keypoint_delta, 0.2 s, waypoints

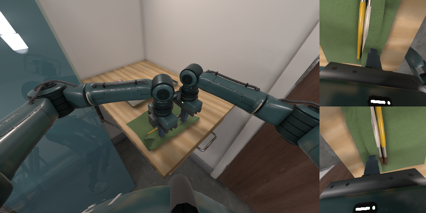R 104 404 369, 1 100 0, -58 1 81, 0. L 7 402 293, 0 100 -1, 57 -1 -82, 0. Base. Head 8 42. Camera 1250, 0 67 74, 100 0 0

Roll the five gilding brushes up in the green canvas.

R495501507500500500500500500 L497501505502500496497500504
